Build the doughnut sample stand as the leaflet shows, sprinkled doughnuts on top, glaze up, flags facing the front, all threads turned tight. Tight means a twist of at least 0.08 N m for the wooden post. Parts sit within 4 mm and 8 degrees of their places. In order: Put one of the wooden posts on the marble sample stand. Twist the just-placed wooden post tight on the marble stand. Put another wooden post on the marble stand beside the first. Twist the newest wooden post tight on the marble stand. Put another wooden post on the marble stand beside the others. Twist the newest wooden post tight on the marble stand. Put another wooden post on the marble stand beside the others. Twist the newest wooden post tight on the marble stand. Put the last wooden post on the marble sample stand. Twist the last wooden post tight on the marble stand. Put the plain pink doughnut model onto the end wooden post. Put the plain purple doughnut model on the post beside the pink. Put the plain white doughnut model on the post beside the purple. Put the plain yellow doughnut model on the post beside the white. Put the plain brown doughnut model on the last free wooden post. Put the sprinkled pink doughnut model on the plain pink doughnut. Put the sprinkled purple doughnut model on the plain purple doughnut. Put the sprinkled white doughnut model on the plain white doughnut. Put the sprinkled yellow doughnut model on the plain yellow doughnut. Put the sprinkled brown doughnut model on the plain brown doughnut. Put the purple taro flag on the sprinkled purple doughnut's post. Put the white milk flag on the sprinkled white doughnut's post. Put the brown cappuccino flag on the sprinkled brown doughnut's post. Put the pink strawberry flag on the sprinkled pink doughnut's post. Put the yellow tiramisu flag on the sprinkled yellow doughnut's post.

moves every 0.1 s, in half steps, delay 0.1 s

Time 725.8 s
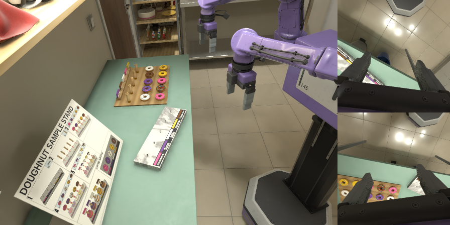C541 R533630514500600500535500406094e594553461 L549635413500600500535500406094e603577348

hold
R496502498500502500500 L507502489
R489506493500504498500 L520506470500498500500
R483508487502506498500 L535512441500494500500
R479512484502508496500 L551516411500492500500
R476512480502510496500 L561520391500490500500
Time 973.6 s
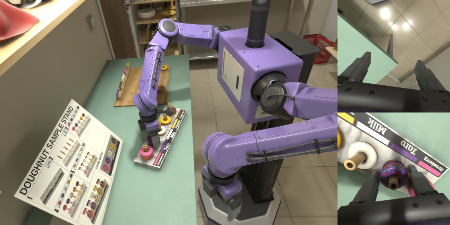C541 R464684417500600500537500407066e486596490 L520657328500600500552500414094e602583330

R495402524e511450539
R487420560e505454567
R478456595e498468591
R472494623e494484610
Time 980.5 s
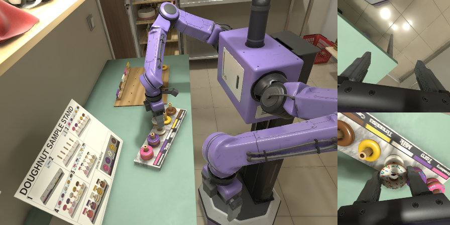C541 R470674433500600500538500407056e487585508 L520657328500600500552500414094e601583330

R500540500
R500544500e490522494
R500542502e490524494
R500534500e491520496
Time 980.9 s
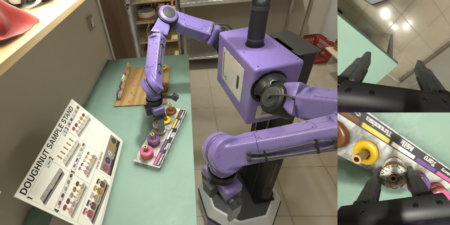C541 R470681433500600500538500407056e486588506 L520657328500600500552500414094e601583330

R500520500
R500510500
hold
hold
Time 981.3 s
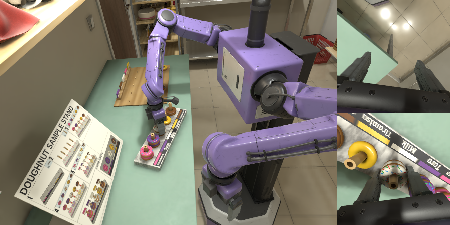C541 R470685433500600500538500407056e485590506 L520657328500600500552500414094e601583330

hold
R500502500500500500510
hold
hold
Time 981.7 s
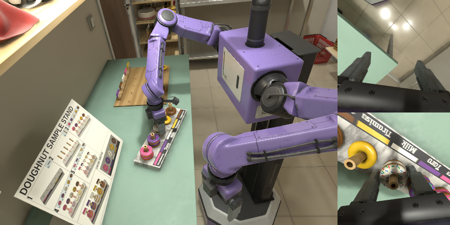C541 R470685433500600500538500407066e485590506 L520657328500600500552500414094e601583330

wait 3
Re495512507
Re489528517
Re483544526
R500500502e483548526
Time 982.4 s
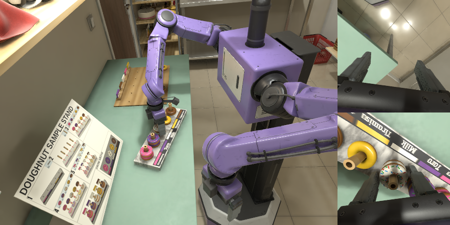C541 R470685433500600500538500407066e484592507 L520657328500600500552500414094e601583330

Re488536519
hold
hold
hold
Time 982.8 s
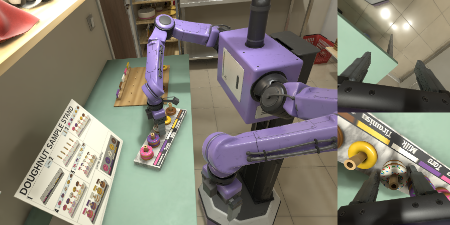C541 R470685434500600500538500407066e482598510 L520657328500600500552500414094e602583330

hold
hold
R500476500
R500452502500500500504
R500416510e514458526
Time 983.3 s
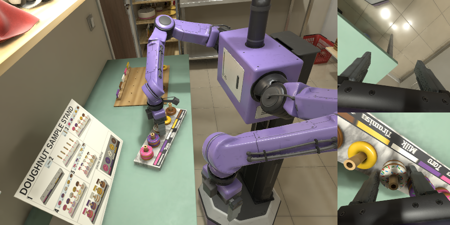C541 R470685434500600500538500407066e482598510 L520657328500600500552500414094e602583330

R500400529e518452543
R498418564e521460575
R498454601e523476603
R497488630e528494623
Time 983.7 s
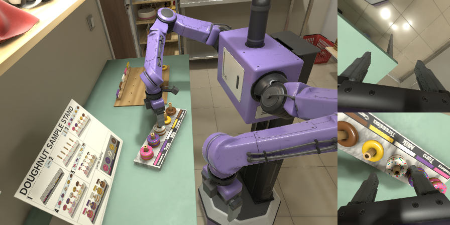C541 R470671437499600500538500407070e485591516 L520657328500600500552500414094e601583330

R498506644e532512634
R496512646
R499514648
R498516646e560532630
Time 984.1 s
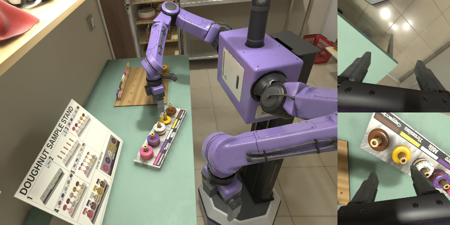C541 R470670458499600499538500407070e490591536 L520657328500600500552500414094e601583330

R498516646e570540628
R499516648e578550620
R499516648e590556615
R499516648e598564605
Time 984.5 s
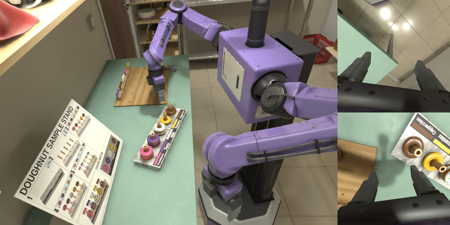C541 R470672481499600499538500407070e501597556 L520657328500600500552500414094e601583330

R498516646e604572596
R500516646
R498516646
R498518646
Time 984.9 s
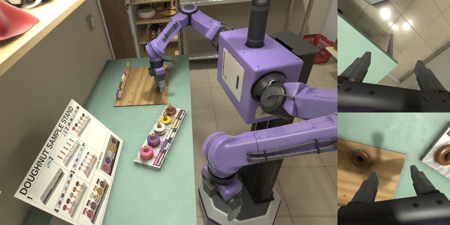C541 R469674503499600499538499407070e517608572 L520657328500600500552500414094e602583330

R498518646
R499518648
R499518648
R499518648
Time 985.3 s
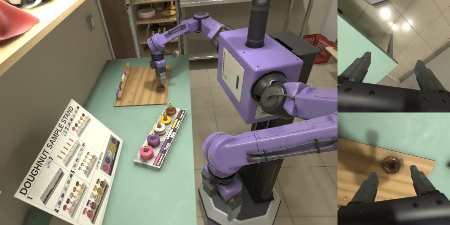C541 R469677526499600499538499407070e535622580 L520657328500600500552500414094e602583330

R499518648
R499518648
R499518648
R497518648
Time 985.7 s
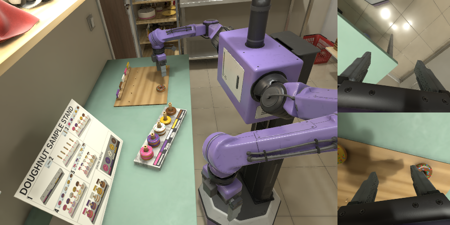C541 R469679549499600499538499407070e547632581 L520657328500600500552500414094e602583331

R499518648
R497520642
R498522628
R499530595
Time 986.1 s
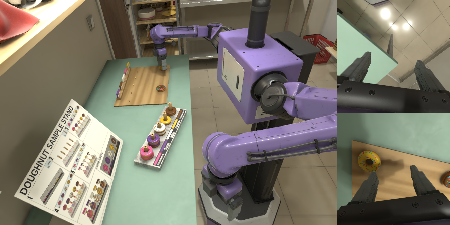C541 R469682572500600499538499407070e552636580 L520657328500600500552500414094e602583331

R502536561
R501532531
hold
hold
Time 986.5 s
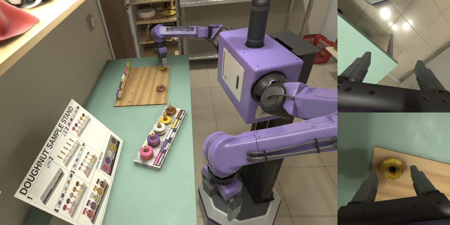C541 R469687584500600500538500407070e553637580 L520657328500600500552500414094e602583331

hold
hold
R500514500
R500528500
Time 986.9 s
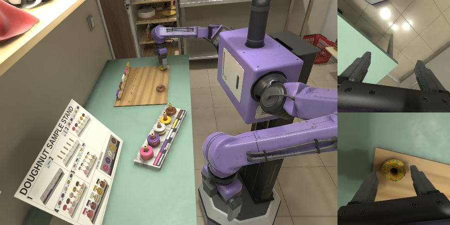C541 R469688585500600500538500407070e553638580 L520657328500600500552500414094e602583331

R500538500
R500536502
R500526502e499512496
hold
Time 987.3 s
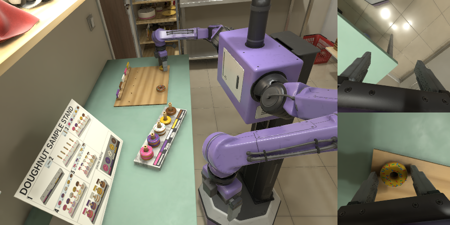C541 R469693585500600500538500407070e553638579 L520657328500600500552500414094e602583331

hold
R502502498500500500480
hold
hold
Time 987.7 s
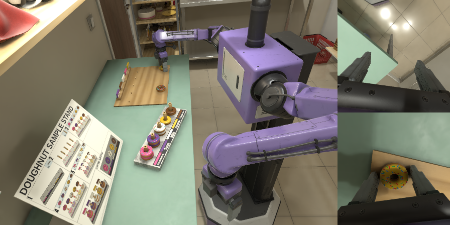C541 R469694585500600500538500407056e553639579 L520657328500600500552500414094e602583330

R500498500
hold
R500498500500500500492
R500500500
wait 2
R500476500
R499452496
R502426473
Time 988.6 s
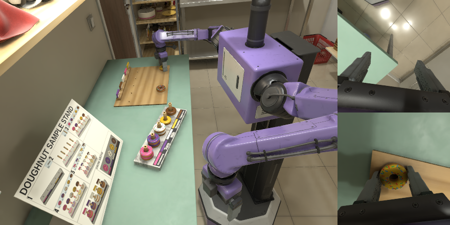C541 R469694585500600500538500407056e553639579 L520657328500600500552500414094e601583330

R504418444
R507432406
R508452379
R510474360e484484504
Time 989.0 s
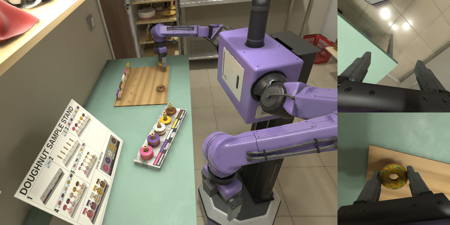C541 R470682578499600500538501407056e553636580 L520657328500600500552500414094e601583330

R510484354
R510486352
R512486352
R511486350
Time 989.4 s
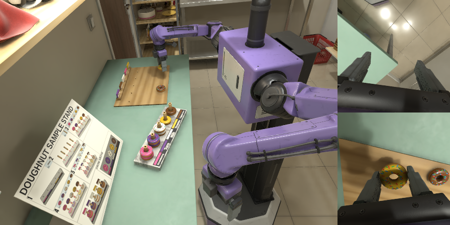C541 R470678556500600501538501407056e550633581 L520657328500600500552500414094e601583330

R511488350
R512488352
R512488352
R514488351
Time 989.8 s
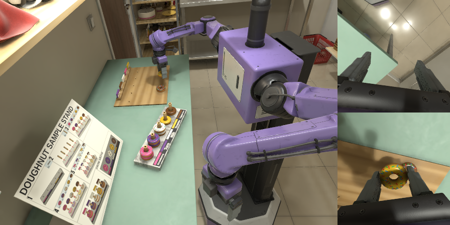C541 R471676533500600501538501407056e540625581 L520657328500600500552500414094e601583330

R512486352
R512486352
R512488352
R512488352
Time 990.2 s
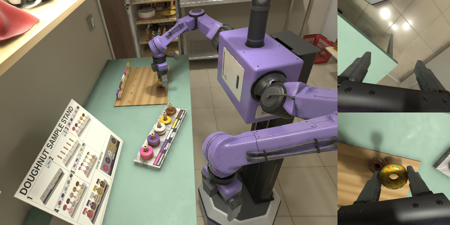C541 R473674510500600501538501407056e523612576 L520657328500600500552500414094e601583330

R512488352
R512486352e400432393
R513486349e408442383
R511486350e417452377
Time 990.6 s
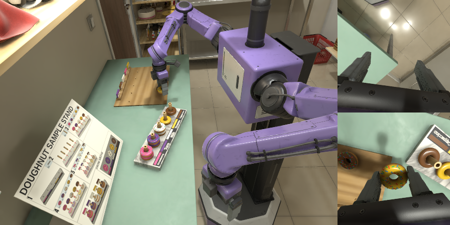C541 R474672487500600501538501407056e506599562 L520657328500600500552500414094e601583330

R512488352e428458371
R511490358e440466372
R512496370e452476380
R509510402e465492407
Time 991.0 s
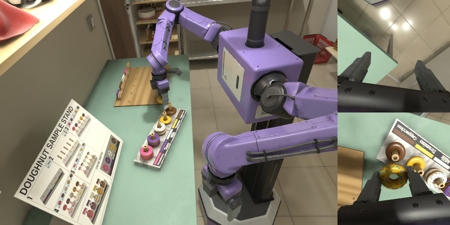C541 R475670464500600501538501407056e493592542 L520657328500600500552500414094e601583330

R506524435
R501526469
R499518488
hold
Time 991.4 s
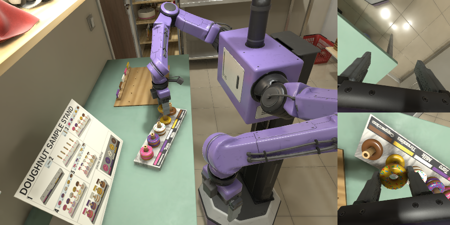C541 R476672451500600501538501407056e488591529 L520657328500600500552500414094e601583330

hold
hold
R502510500
R504522499
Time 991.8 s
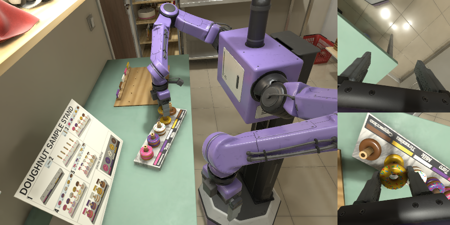C541 R476673451500600500538500407056e488591529 L520657328500600500552500414094e601583330

R504532499
R502534500
R500538500e491522496
R500542500e489526496
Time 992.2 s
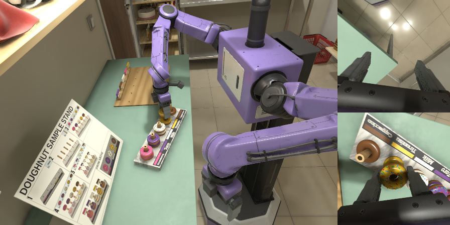C541 R476677450500600500538500407056e487593528 L520657328500600500552500414094e601583330

R500542500
R500534500
R500522500
hold
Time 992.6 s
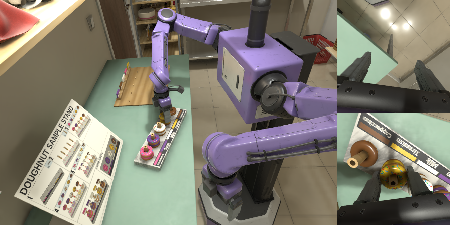C541 R476684450500600500538500407056e485596527 L520657328500600500552500414094e601583330

hold
hold
R500500500500500500510
hold
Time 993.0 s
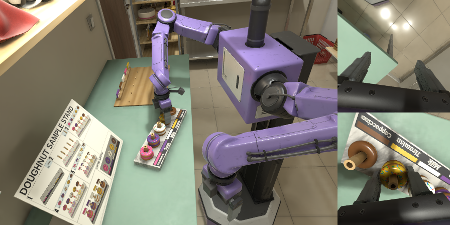C541 R476685450500600500538500407056e485597527 L520657328500600500552500414094e601583330

hold
hold
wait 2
R500474500
R501448504500500500504
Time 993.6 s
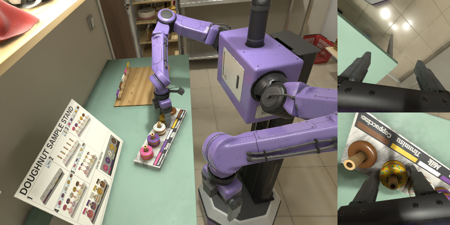C541 R476685450500600500538500407066e485597527 L520657328500600500552500414094e601583330

R498414517e524462534
R496402538e533460554
R490426574e540480585
R484462610e547502610
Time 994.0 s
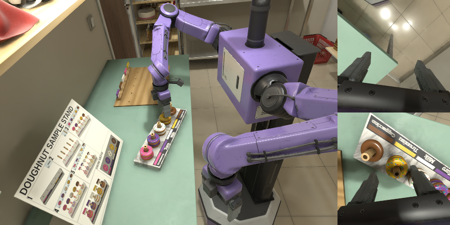C541 R476673453500600500538500407070e488592531 L520657328500600500552500414094e601583330

R480498638e555526627
R481516650e565544633
R479524654
R481528652
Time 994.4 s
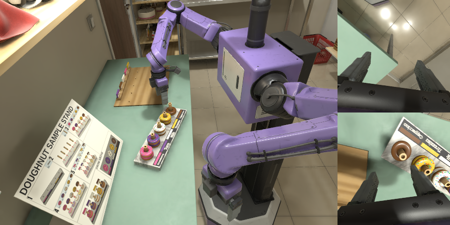C541 R473671474500600499538500407070e496594549 L520657328500600500552500414094e602583330

R481530650
R482534650
R481538650
R481540650
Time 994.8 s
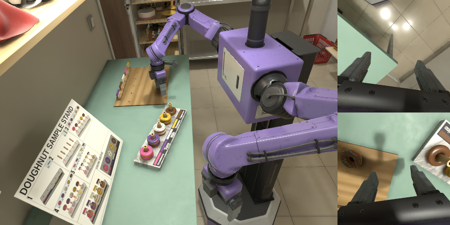C541 R470676497500600499538499407070e510603567 L520657328500600500552500414094e602583330

R481542642
R484542629
R489548597
R494548563
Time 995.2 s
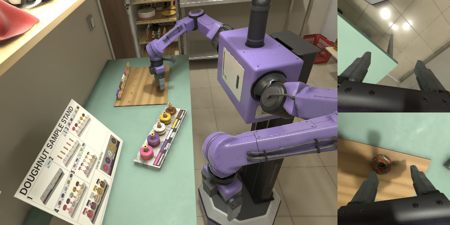C541 R468682519500600499538499407070e526615577 L520657328500600500552500414094e601583330

R497538531
R499522513
hold
hold
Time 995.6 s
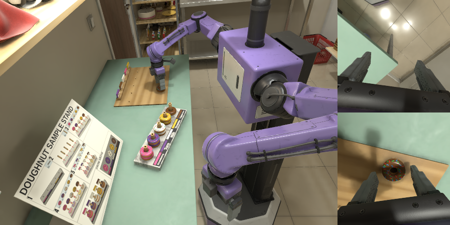C541 R467687525500600500538500407070e530619579 L520657328500600500552500414094e602583330

hold
R500514500
R500528500
R500538500
R500538500
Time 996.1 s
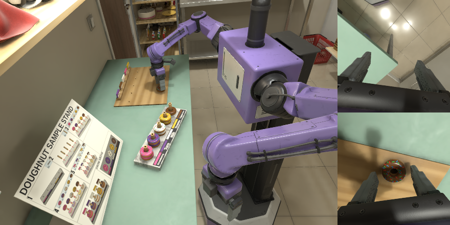C541 R467689525500600500538500407070e530619578 L520657328500600500552500414094e601583330

R500526500
hold
hold
R500500500498502500480
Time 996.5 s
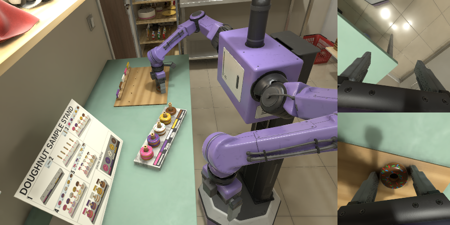C541 R467694525500600500538500407070e528618578 L520657328500600500552500414094e601583330

R500500500
hold
R500500500500500500500
hold
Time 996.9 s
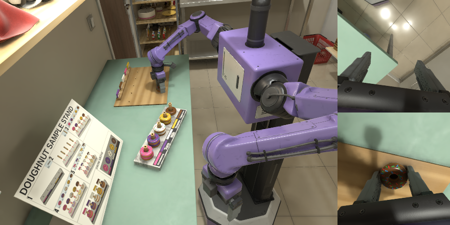C541 R467694525500600500537500407056e529618578 L520657328500600500552500414094e601583330

R500500500500500500492
hold
R500500500500500500500
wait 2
R500478500
R502456498
R506426480
R513412458
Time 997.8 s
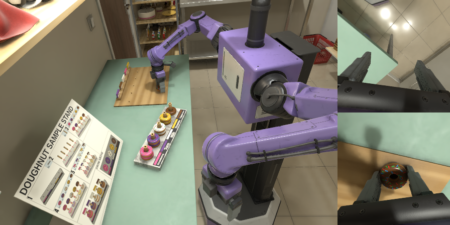C541 R467692525500600500537500407056e529619578 L520657328500600500552500414094e601583330

R522418423
R530438397e440454472
R534456378
R536466371
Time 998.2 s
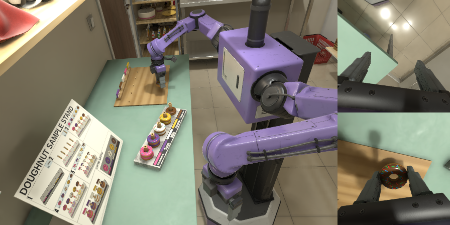C541 R470679515499600500537500407056e526615577 L520657328500600500552500414094e601583330

R538470368
R540472368
R538472366e413434413
R538476366
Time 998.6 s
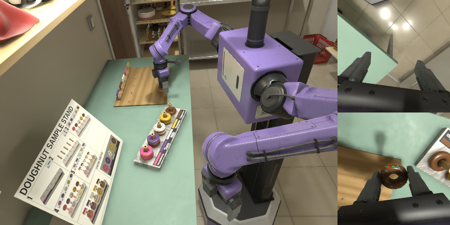C541 R475674495500600501537501407056e512604568 L520657328500600500552500414094e601583330

R536480371
R535488381
R527504412
R516520443e466496448
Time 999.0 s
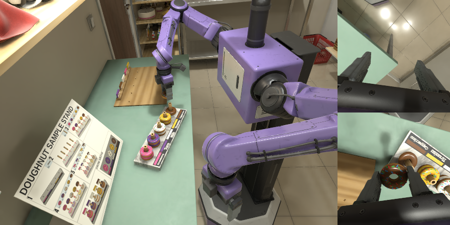C541 R480670475500600501537501407056e500594553 L520657328500600500552500414094e601583330

R508522472
hold
R500506498
hold
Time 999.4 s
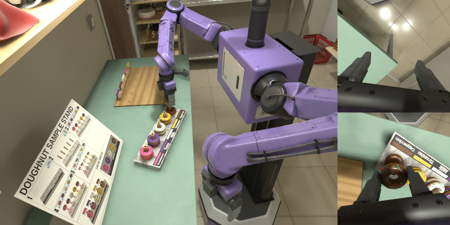C541 R482673467500600500537500407056e495593546 L520657328500600500552500414094e601583330

hold
R500512500
R500522502
R500532502
